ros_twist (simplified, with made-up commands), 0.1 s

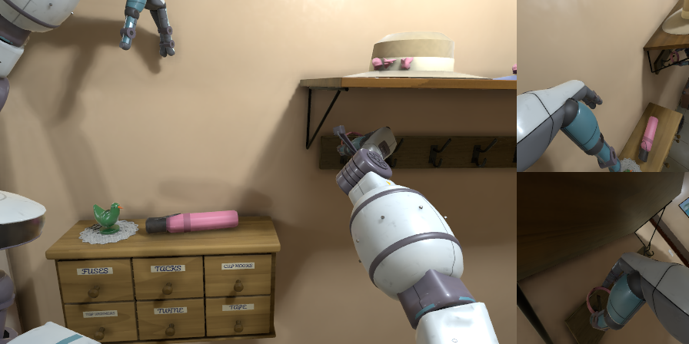R 771 -448 247, 82 55 -16, 57 -73 37, 42, tips 22 13 153, 21 96 155, 9 55 80. L 508 14 479, 0 0 -100, -100 0 0, 119, tips 21 14 152, 30 -130 154, 6 -130 154. Camera -143 -551 394, 89 38 -26, 40 -92 1

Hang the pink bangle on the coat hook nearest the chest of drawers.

right_twist: {linear: {x: 0.049, y: 0.022, z: -0.079}, angular: {x: -0.01, y: -0.11, z: 0.02}}
right_gripper: {position: 0.027}
right_thumb: {thumb_x: 0.000, thumb_y: 0.000, thumb_z: 0.000}
right_index: {index_x: 0.000, index_y: 0.000, index_z: 0.000}
right_middle: {middle_x: 0.000, middle_y: 0.000, middle_z: 0.000}
left_twist: {linear: {x: 0.000, y: 0.000, z: 0.000}, angular: {x: 0.00, y: 0.00, z: 0.00}}
left_gripper: {position: 0.119}
left_thumb: {thumb_x: 0.000, thumb_y: 0.000, thumb_z: 0.000}
left_index: {index_x: 0.000, index_y: 0.000, index_z: 0.000}
left_middle: {middle_x: 0.000, middle_y: 0.000, middle_z: 0.000}
